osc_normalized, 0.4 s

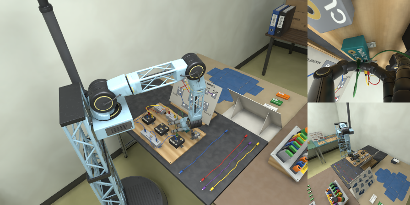R 588 189 60, 1 69 -72, -100 0 -2, 5, tips 0 -16 159, 30 108 170, 0 12 160, -30 108 169. Camera 99 -960 1393, 17 74 -66, 94 -32 -11

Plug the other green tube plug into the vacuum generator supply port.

[-0.007, 0.037, 0.000, -0.030, 0.019, -0.001, 0.82, 0.000, -0.019, 0.006, 0.000, 0.093, -0.081, 0.000, 0.039, 0.009, 0.000, 0.047, -0.035]
